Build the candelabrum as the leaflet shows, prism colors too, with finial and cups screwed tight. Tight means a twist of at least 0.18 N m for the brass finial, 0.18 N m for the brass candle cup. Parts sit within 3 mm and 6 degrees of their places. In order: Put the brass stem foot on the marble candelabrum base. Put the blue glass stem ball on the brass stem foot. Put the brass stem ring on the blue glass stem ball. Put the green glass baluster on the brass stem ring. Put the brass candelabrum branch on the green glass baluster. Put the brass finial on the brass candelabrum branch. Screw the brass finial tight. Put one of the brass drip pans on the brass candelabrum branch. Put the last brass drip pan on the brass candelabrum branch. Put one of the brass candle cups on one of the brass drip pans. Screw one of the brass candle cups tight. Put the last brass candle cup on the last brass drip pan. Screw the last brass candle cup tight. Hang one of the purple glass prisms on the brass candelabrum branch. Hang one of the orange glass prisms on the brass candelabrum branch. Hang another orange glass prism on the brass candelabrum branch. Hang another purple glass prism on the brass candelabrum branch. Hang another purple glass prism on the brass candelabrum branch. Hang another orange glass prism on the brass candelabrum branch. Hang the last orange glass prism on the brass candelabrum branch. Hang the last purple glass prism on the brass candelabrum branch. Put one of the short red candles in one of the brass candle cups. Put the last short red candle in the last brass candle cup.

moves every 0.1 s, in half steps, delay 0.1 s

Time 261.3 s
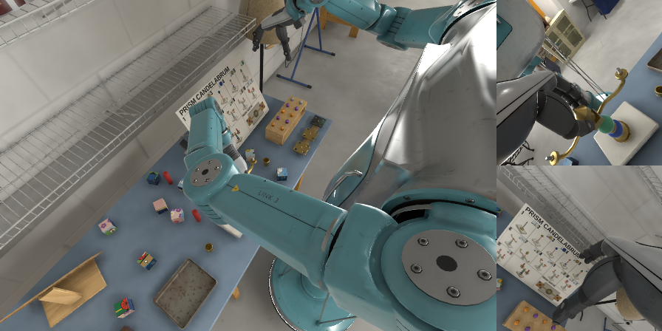C556 R518611432500600500414500552096t515488623i521606624m504606625e606592425 L489657342500600500423500564028t516477624i524434626m507433625e489588298

L498500500502388500500i500494500
L500500500502388498500i500498500m500498501e465528395
L500500498502390498500
L500500498502390498500i500501500
L500500498502388498500
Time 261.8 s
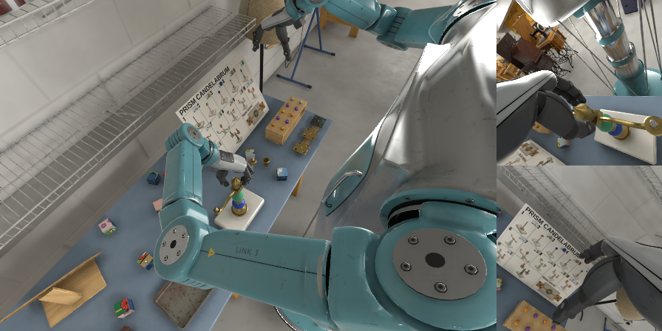C556 R518611432500600500414500552096t515488623i521606624m504606625e606592425 L489658341499600500405499469036t515478624i524427626m507427625e481595273

L502500500502388498500
L502498500502392498500
L504498501502396498500e532540428
L504498501502394500500e558564445
L502500500502390500500
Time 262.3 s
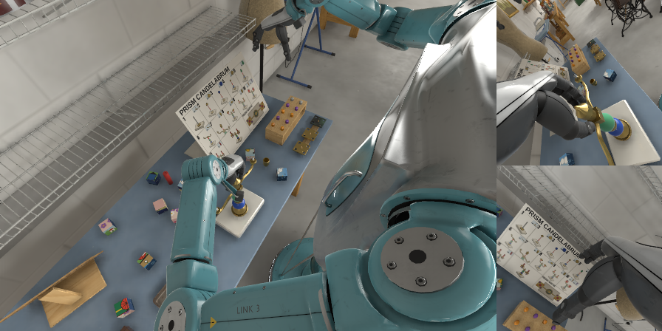C556 R518611432500600500414500552096t515488623i521606624m504606625e606592425 L489658341500600499473499404035t515478624i524428626m507428626e483602249

L502500500502388502500
L502498502502388502500
L500498502502388502500
L500498502502388502500
L502500500500388502500
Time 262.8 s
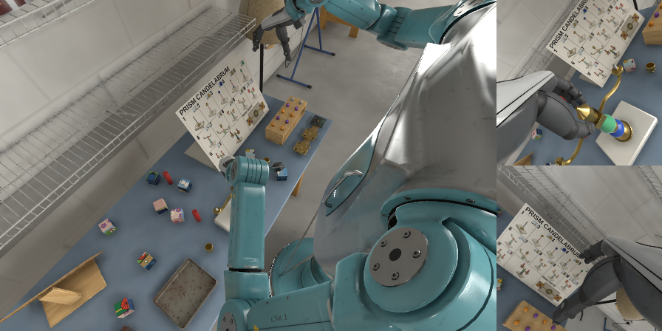C556 R518611432500600500414500552096t515488623i521606624m504606625e606592425 L489658341501600500567500426035t515478624i524428626m507428626e502619249

L502500500498388502500e570530589
L502498500498388502500
L500496502500394502500
L504498501498430502500e537496567
L504500501498472502500
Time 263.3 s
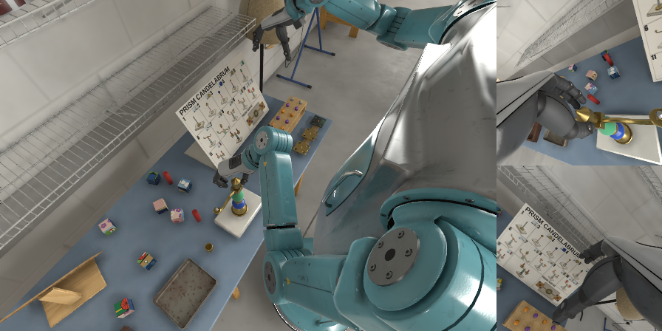C556 R518611433500600500414500552096t515488623i521606624m504606625e606592425 L489658341500600501599499513036t515479624i524428626m507428626e521626271

hold
hold
L502498500500500500500
Lt500495500i500506500m500506500
L504500501
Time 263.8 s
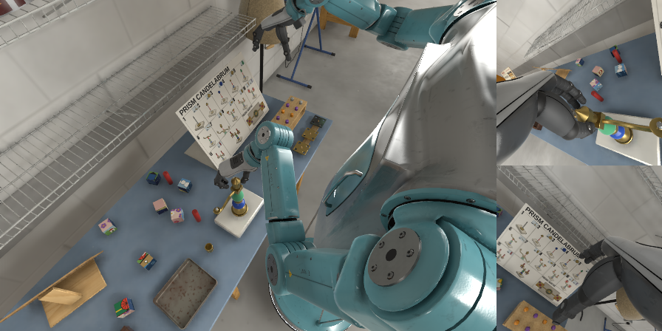C556 R518611432500600500414500552096t515488623i521606624m504606625e606592425 L489657341500600501598500519035t515478624i524428626m507428626e522626275

Li500506500m500506500
L502500500t500501500i500506500m500506500
L500500502500520500500i500506500m500506500
L500500502500562500500i500506500m500506500
L500502500500598500500t500497499i500502499m500501499e442498411
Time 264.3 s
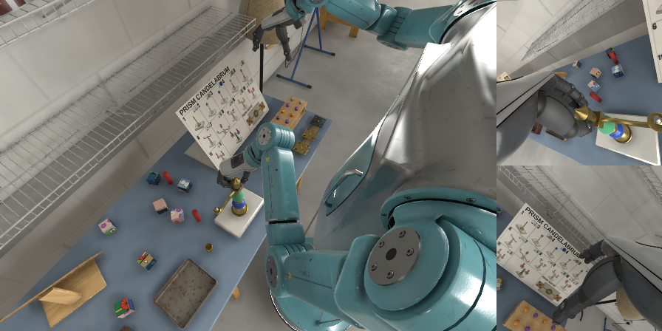C556 R518611433500600500414500552096t515488623i521606624m504606625e606592425 L489657342500600500600500508024t515476624i524437626m507437626e522626274

L502500498500612500500t500493499i499502499m499502499
L502500500500612500500t501489498i499504498m499503498
L502500500500612500500i499506498m500504498e418456421
L502500500500612498500t500490498i499508498m500505498
L502500500500612498500
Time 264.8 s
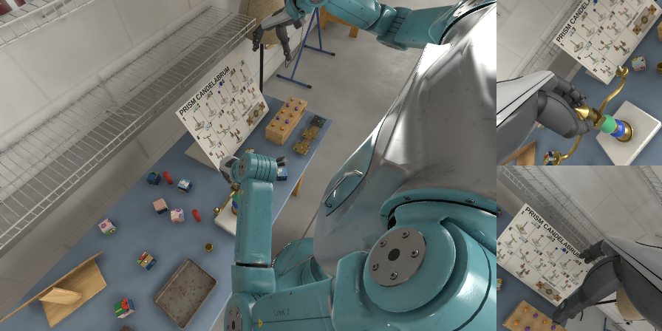C556 R518611432500600500414500552096t515488623i521606624m504606625e606592425 L489658342499600500561501421021t515473624i524436626m506438625e504621251

L504500499500612498500i499509498
L502500498500610498500
L500500498498606498500
L500500498498606498500
L500500498498608498500
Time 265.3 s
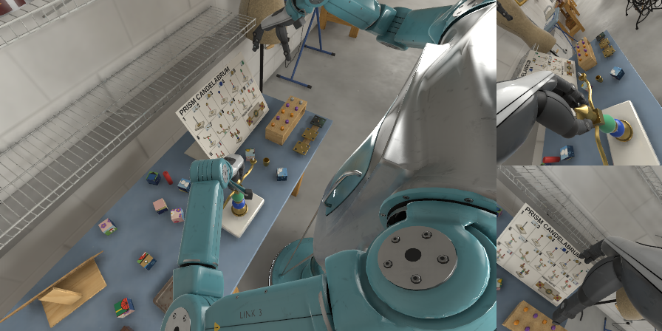C556 R518611433500600500414500552096t515488623i521606624m504606625e606592425 L489658342499600500467500406020t514473624i524437626m506438625e485604248

L501500496498610498500
L499500496498612500500t503492498m500506498
L498500498498614500500
L498500498498614500500
L499500496498614502500
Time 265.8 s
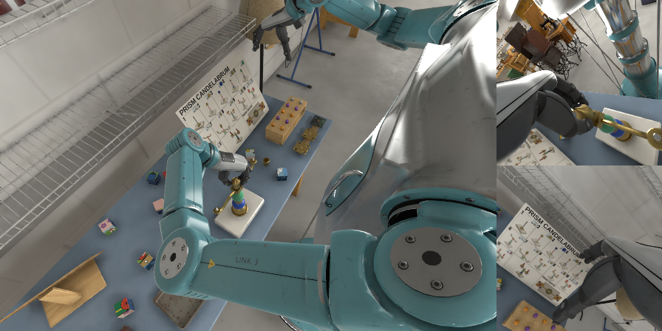C556 R518611433500600500414500552096t515488623i521606624m504606625e606592425 L490658342500600501403500477020t515473624i524437626m506438625e481597270

L499500496498612502500
L496500497498612502500
L496500497498612502500
L496500497499614504500
L496500499499614504500e523478542
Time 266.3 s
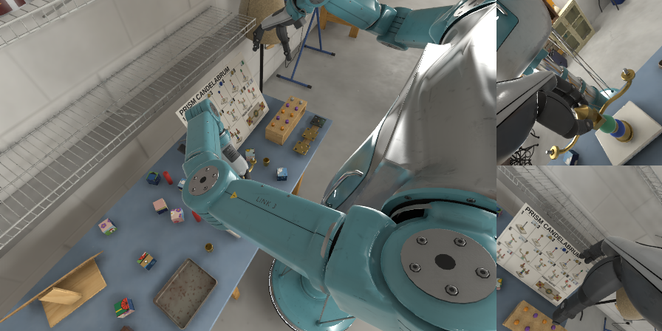C556 R519611433500600500414500552096t515488623i521606624m504606625e606592425 L490658342501600501429500570020t515474624i524437626m506439625e489590295

L494500499500612502500
L496500499500598502500
L496500501500558502500
hold
hold
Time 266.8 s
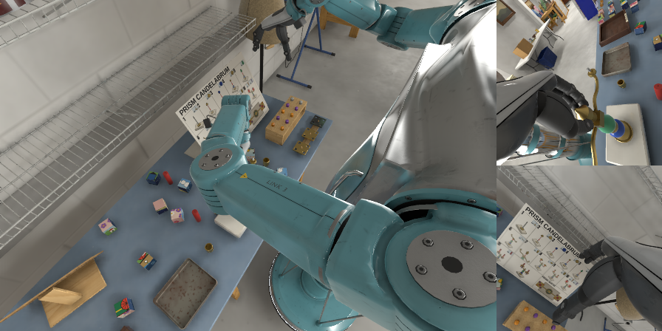C556 R518611432500600500414500552096t515488623i521606624m504606625e606592425 L490658341501600500498500600020t515474624i524438626m506439625e491586301

L500500500500500500500
hold
hold
Lt502489498m500503499
hold
L500500500500500500500
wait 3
L498500502500494500500t501494499i499505499m500502499
L495500503502482502500t500499500i500501500m500501500
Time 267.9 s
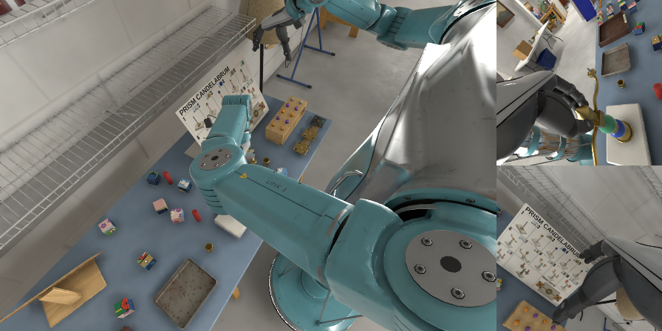C556 R518611432500600500414500552096t515488623i521606624m504606625e606592425 L490658341501600500498500600020t515474624i524438626m506439625e491587301

L496500501502446502500t500501500i500499500m500499500
L496500501502412500500t501502500i500499500m500499500
L498502502500392500500t501503500i500498500m500499500e487502484
L498500502500388500500t500503500i500497500m500499499
L500498502500390500500t500506500i500491499m500492499
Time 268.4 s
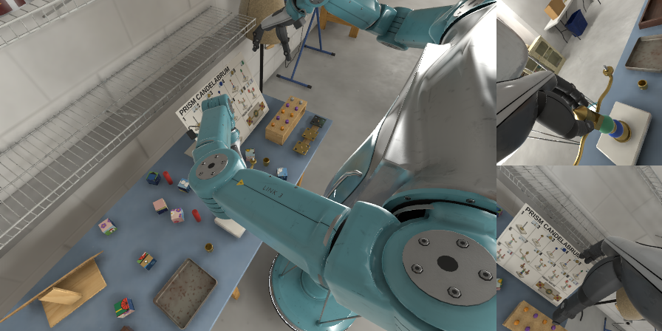C556 R518611432500600500414500552096t515488623i521606624m504606625e606592425 L489658341500600500445499584025t515476624i525436626m506435626e490588299

L500500500500390498500t500503500m500492498e462520423
L500500498502388498500t501500500i499495499
L498500498502388498500t500498500m500498500
L498500498502390498500m500501501
L500500500502390498500
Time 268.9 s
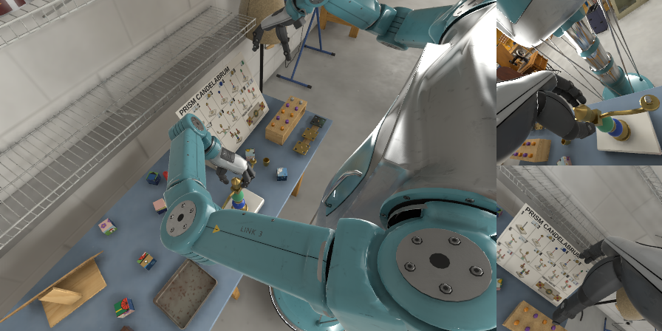C556 R518611432500600500414500552096t515488623i521606624m504606625e606592425 L489658341499600500400499498036t515479624i524428625m506427625e482593279

L500500500502388498500m500501500
L500500500502388498500
L502498498502392498500
L504498501502394498500e532540428
L504498501502394500500e552558446
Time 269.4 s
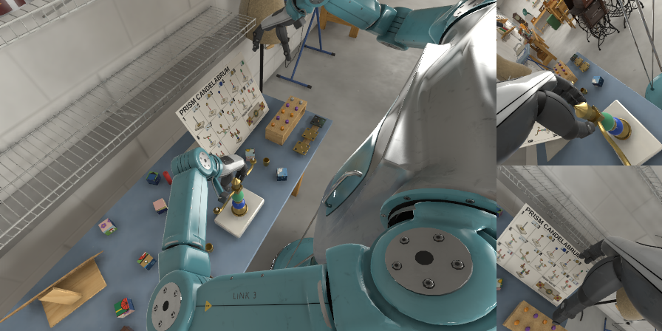C556 R518611432500600500414500552096t515488623i521606624m504606625e606592425 L489658341500600499448499415035t515478624i524428625m506428625e481599253

L502500500502394500500
L500500500502392500500
L500500502502390502500
L500498502500390502500
L502498502500388502500
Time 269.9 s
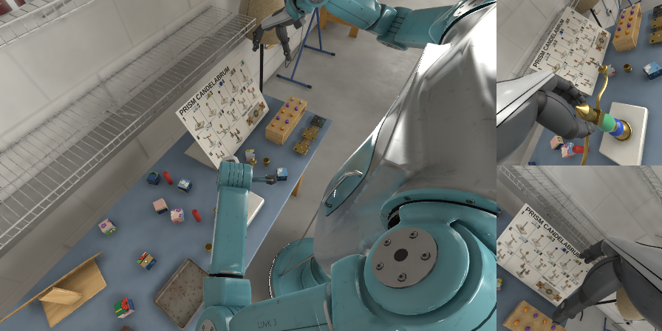C556 R518611432500600500414500552096t515488623i521606624m504606625e606592425 L489658341501600500540500408035t515478624i524428625m506428625e497615246

L502498500500388502500
L502500500500388502500e570532587
L500500500500388502500
L502500500498392502500
L504498501498424502500
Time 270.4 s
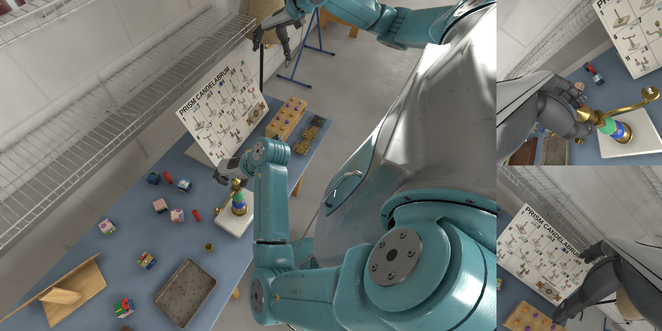C556 R518611432500600500414500552096t515488623i521606624m504606625e606592425 L488658341500600501599500485035t515478624i524428625m506428625e516626265

L504498501498468502500
hold
hold
hold
L504500503t501495500i500503500m500504500
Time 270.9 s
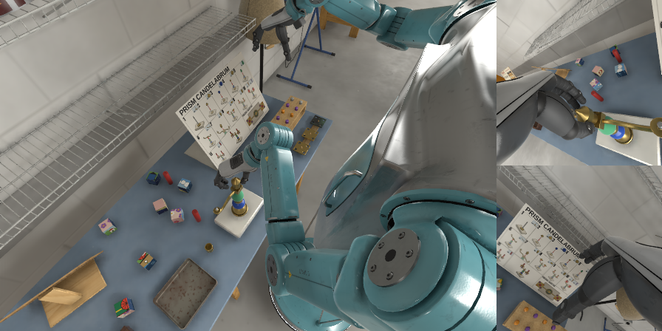C556 R518611432500600500414500552096t515488623i521606624m504606625e606592425 L489658341500600501598500519035t515478624i524428625m506428625e522626275

L504500503i500504500m500505500e496498501
Lt500495500m500505500e494498501
L500500500500506500500t500495500i500504500m500505500
L500500500500544500500t500501500i500504500m500505500
L500500500500586500500t500501500i500504500m500505500
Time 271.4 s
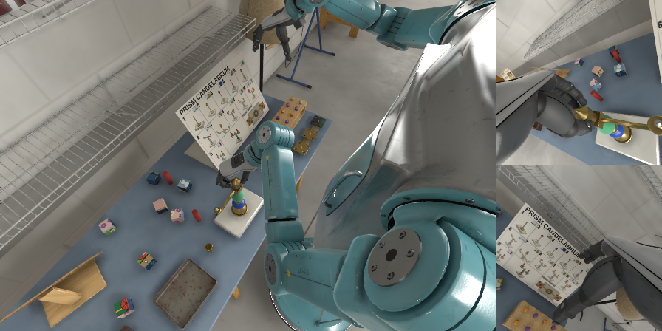C556 R518611432500600500414500552096t515488623i521606624m504606625e606592425 L489658342500600500599500517026t515474625i524432625m506434625e521626274

L498500498500608500500i500504500m500501500e432488401
L500500498500614500500i500504501m500499500
L502500500500614500500i500504500
L502500500500614498500t500495499i500501499m500502499
L502500498500614498500t500491498i499503498m500505498e412434445
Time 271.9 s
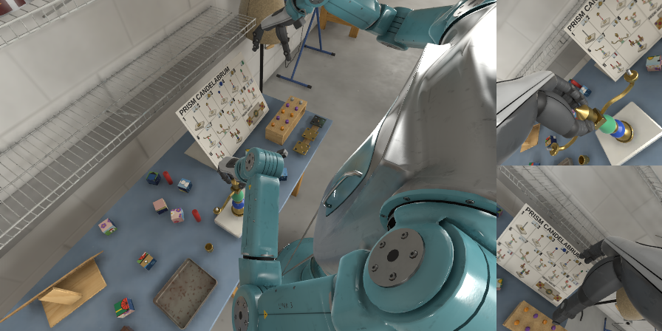C556 R518611432500600500414500552096t515488623i521606624m504606625e606592425 L489658342499600500575501434025t515476625i524436626m506436625e505621253

L500500498500612498500t501488497i499504498m500507498
L500500498500610498500i499506498
L500498498500606498500t500491498
L500498498500602498500
L500498498500602498500
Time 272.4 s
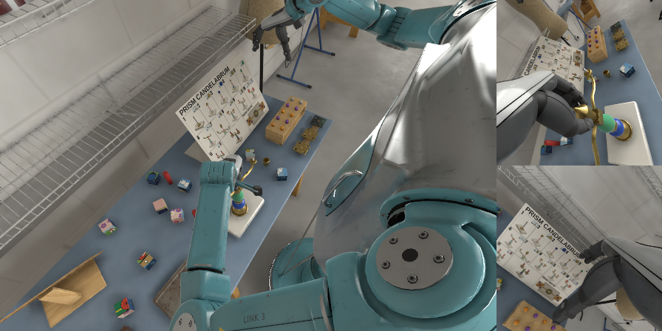C556 R518611433500600500414500552096t515488623i521606624m504606625e606592425 L489658342499600500485499401021t516472624i524436625m506437625e485604247

L500498498500606498500
L500500498500610498500
L498498498498612500500
L498498498498614500500
L500498498498614500500e513464616
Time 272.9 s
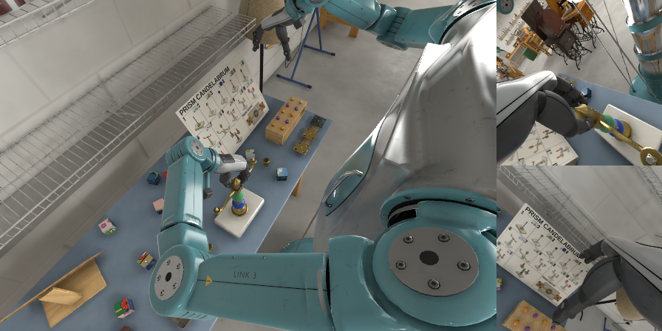C556 R518611433500600500414500552096t515488623i521606624m504606625e606592425 L490658342499600501410500455021t515472624i524436625m507436625e480597266

L498498498500612500500
L498498498500612502500
L498498498500612502500t501495499i499504499m500505498
L498498500500612502500e538472577
L498498500500612502500t501494499
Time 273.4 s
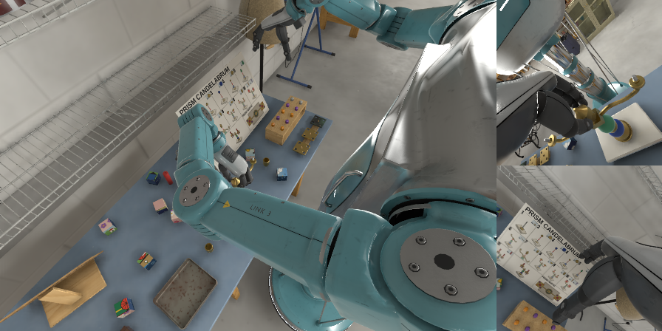C556 R518611433500600500414500552096t515488623i521606624m504606625e606592425 L490658342500600501415500553021t515473624i524436625m506437625e487590293

L498500500500612502500
L498500500500612502500t501492498i500504499
L498498500500584502500t501491498m500506498
L498498500500540500500t501490498i500505499
L498500500500510500500
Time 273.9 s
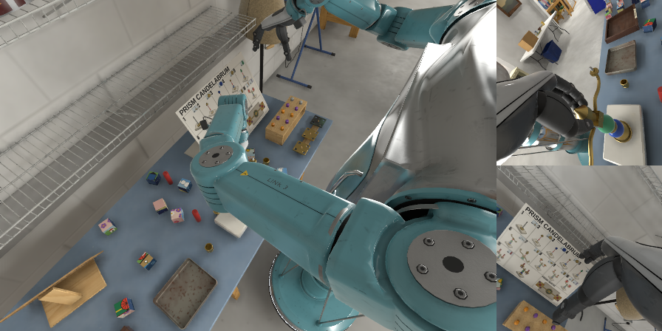C556 R518611432500600500414500552096t515488623i521606624m504606625e606592425 L490658341500600500494500600021t515473624i524436625m507437625e491585302

Li499504499
Lt502489497
L500500500500500500500
hold
hold
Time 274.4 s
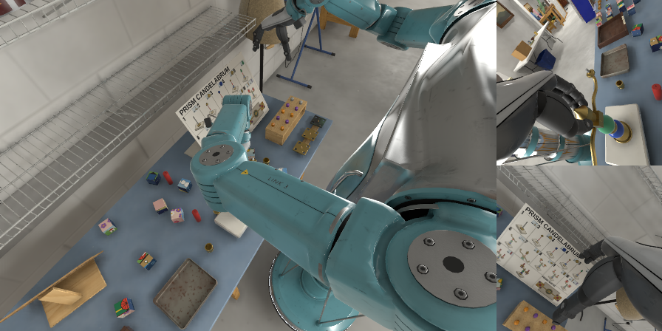C556 R518611432500600500414500552096t515488623i521606624m504606625e606592425 L490658341500600499499501600021t514473624i524437625m507437625e491585302

hold
L498500500502492500500t502492498i500503499
L498500502502478500500t501497499i500501499m500502499
L498500502502444500500t500501500i500499500m500499500
L498500502502410500500t500501500i500498500m500499500
L500500500502390498500t500502500i500498500m500499499
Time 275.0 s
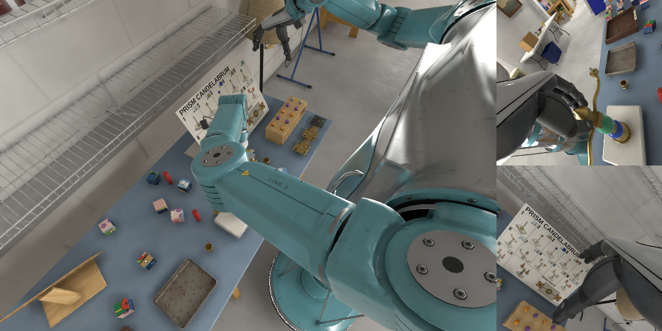C556 R518611432500600500414500552096t515488623i521606624m504606625e606592425 L489658341499600500482500598022t514474624i524437625m507436626e492586302

L502502500502386498500t500503500i500497500m500499499
L500500500502388498500t500505500i500494500m500495499e463518441
L500500500500390498500t501503500i500494500m500493499
L500500500500390498500m500494500
L500502500502388500500m500498500e465528395
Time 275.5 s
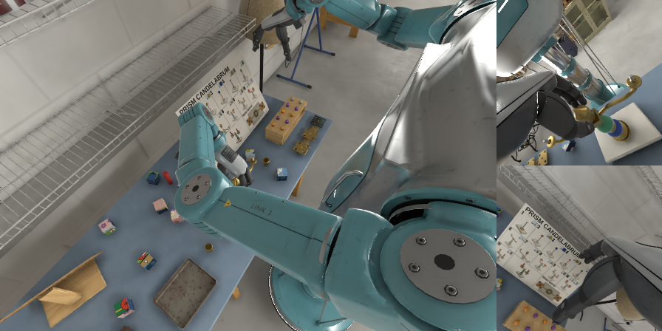C556 R518611433500600500414500552096t515488623i521606624m504606625e606592425 L489658341499600500407499538033t514478624i524431625m507430625e485591290

L500500500502388500500
L500498498502388498500
L500500498502390498500
L502500500502390498500
L502500500502392498500
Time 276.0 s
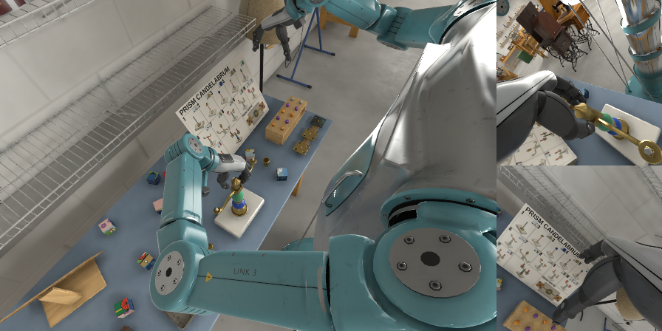C556 R518611432500600500414500552096t515488623i521606624m504606625e606592425 L489658341499600499419499442035t515479624i524429625m507428625e480598262

L504498501504394499500e535542425
L504498501504392501500e558564443
L502500500502390500500
L500500500502388500500
L502498502502388502500
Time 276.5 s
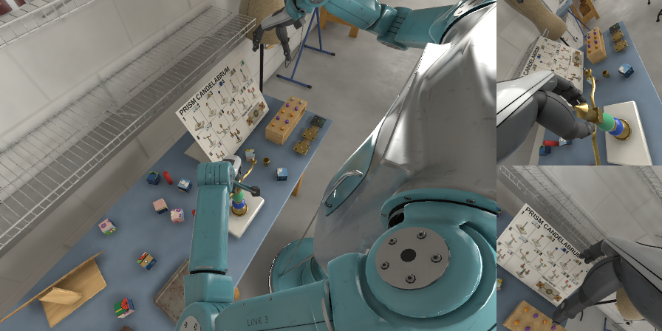C556 R518611432500600500414500552096t515488623i521606624m504606625e606592425 L489658341500600499503499400035t515479624i524429625m507428625e490609245

L502498502502388502500
L500498502500388502500
L500500500500388502500
L502500500500388502500e572530587
L502500500500388502500
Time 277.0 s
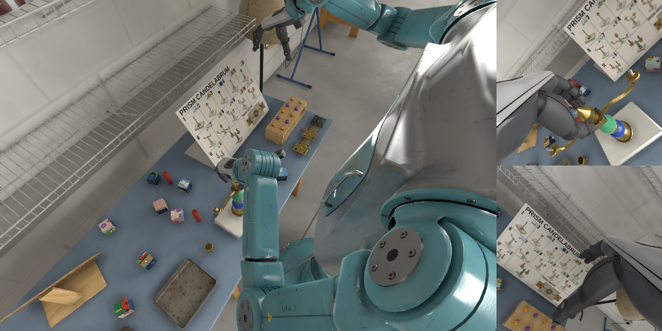C556 R518611432500600500414500552096t515488623i521606624m504606625e606592425 L488658341501600501586500449035t515479624i524429625m507428625e511624256

L502498500498394502500
L504498501498430502500
L504498501498472502500t500499500
hold
hold
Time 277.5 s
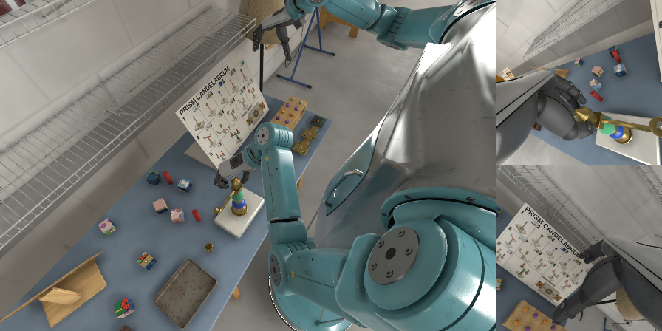C556 R518611433500600500414500552096t515488623i521606624m504606625e606592425 L489658341500600501598500519035t515479624i524429625m507428625e523626275

hold
L504500503500500500500t500495500i500503500m500504500
L506500503
Li500503500m500504500
L502500500500508500500t500496500i500503500m500504500
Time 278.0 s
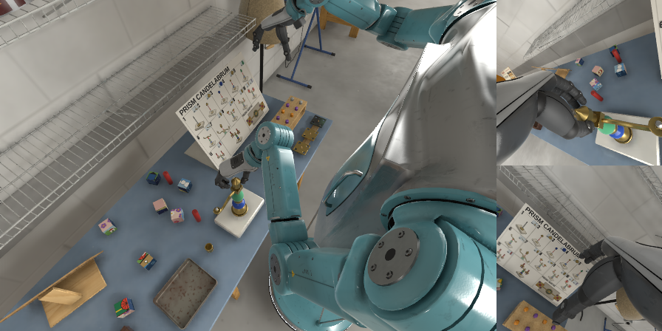C556 R518611433500600500414500552096t515488623i521606624m504606625e606592425 L489658341500600500598500519030t515476624i524431625m507431625e524626275

L500500502500544500500t500501500i500503500m500504500e471502458
L498500500500586500500t500502500i500503500m500504500
L498500498500608500500i500503500m500504500
L500500498500614500500i500503500m500504500e423476404
L502500500500614500500i500503500m500504500
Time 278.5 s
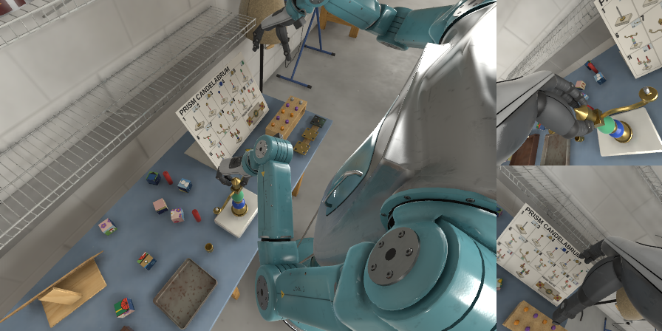C556 R518611432500600500414500552096t515488623i521606624m504606625e606592425 L489658341500600500595500469025t515476624i524435625m507436625e515626262

L502500502500614498500t500497500i500499500m499500500
L504500501500614498500t501493499i499502500m500501499
L502498498500612498500t501489498i499503499m500503498
L502498500500610498500i499504499m500504498
L500498500501610496500t500493498i499505498m500506498
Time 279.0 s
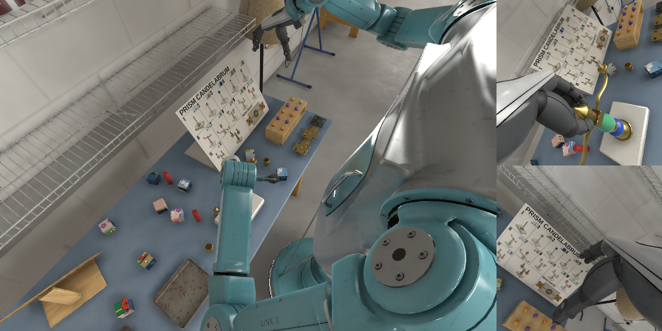C556 R518611432500600500414500552096t515488623i521606624m504606625e606592425 L489658341499600499523499403022t516472624i524435626m506436625e494613246

L500498500501608496500
L500498498500606498500
L500498498500608500500m500505498
L500498498500612500500
L500498498500614498500
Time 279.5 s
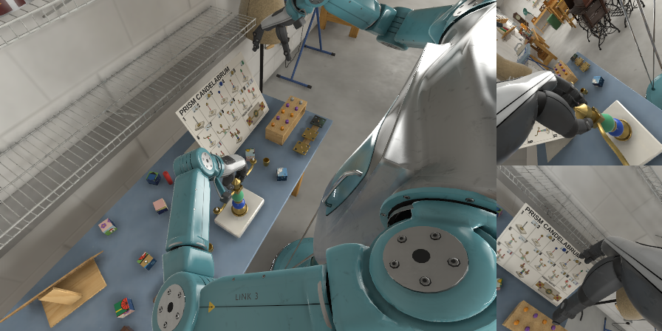C556 R518611433500600500414500552096t515488623i521606624m504606625e606592425 L489658342499600500432499426021t515472624i523435625m506437625e482600257

L500498498498614500500
L500498498500612502500
L500498498500612502500
L498498498498612502500
L498498498498612502500
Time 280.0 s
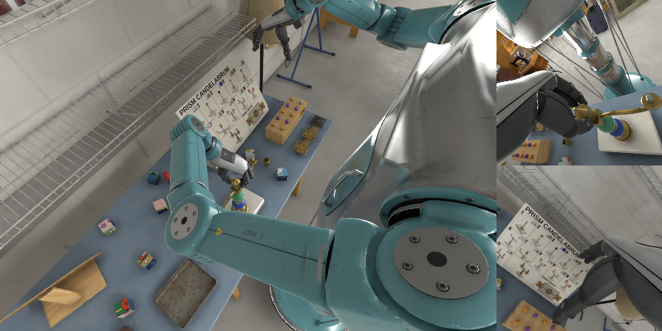C556 R518611433500600500414500552096t515488623i521606624m504606625e606592425 L490658342500600501402500519021t515472624i523435625m506437625e484594285

L498498498500612502500t501496500i500503500m500504499
L498498498500612502500e524476549
L496498499500612502500t501495499
L496498499498610500500t501493498i500503499m500504498
L498498500498576500500t501492498m500505498
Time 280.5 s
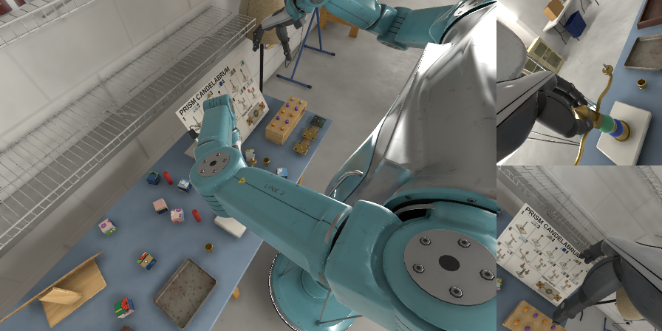C556 R518611432500600500414500552096t515488623i521606624m504606625e606592425 L490658342500600501465499594022t515473624i524436625m506437625e492587301

L498498500500532500500
hold
Lt502492498
hold
L500500500500500500500
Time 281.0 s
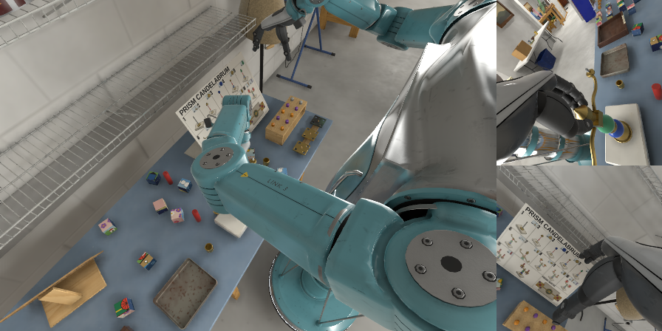C556 R518611432500600500414500552096t515488623i521606624m504606625e606592425 L490658342500600500499500600021t514473624i524436625m506437625e492587302

hold
hold
hold
L498500500502492500500t501494499m500503499
L498498500502478500500t500498500i500501500m500501500
L498498500502444500500t500501500i500499500m500499500
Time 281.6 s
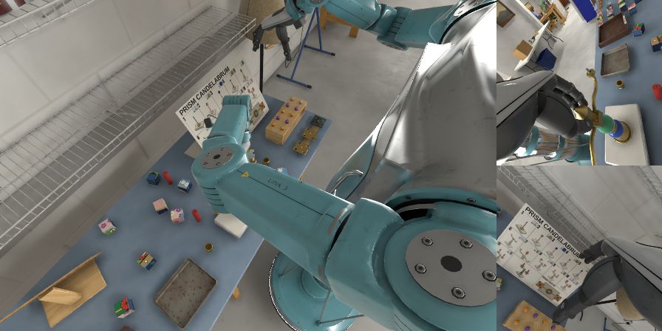C556 R518611433500600500414500552096t515488623i521606624m504606625e606592425 L490658341500600500496500600022t515473624i524436625m506437625e492587302

L498500500502410500500t500501500i500498500m500499500
L500502500502390498500t500502500i500497500m500498499e485504481
L500502500502388498500t500503500i500497500m500498499
L500500502502388498500t501504500i500495500m500494499
L500502500500388498500t501503500i500495500m500493499e458520424
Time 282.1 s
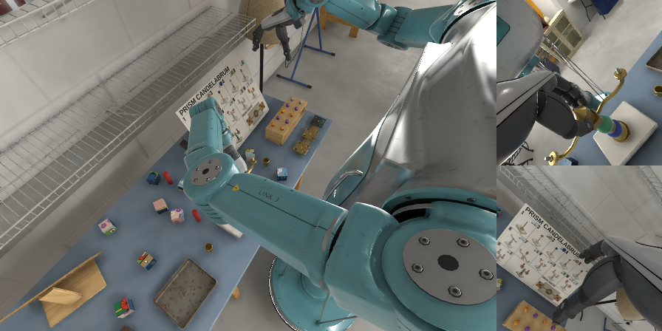C556 R518611432500600500414500552096t515488623i521606624m504606625e606592424 L489658341499600500423499564028t514476624i524433625m506433625e489588297

L500500500500388498500m500495500
L502500500502388498500
L500498500502388498500m500501500
L500500500502388498500m500501500
L500500500502388498500
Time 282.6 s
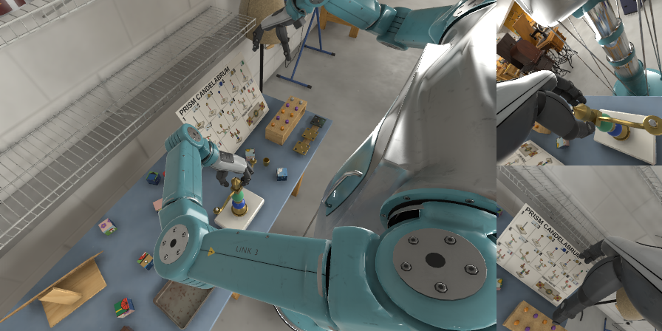C556 R518611432500600500414500552096t515488623i521606624m504606625e606592425 L489658341499600499405499469035t515478624i524429625m506428625e481595274

L500498500502388498500
L502498500502390498500e513522409
L504498501504394499500e537546425
L504498501504394501500e554560442
L502498500502394500500
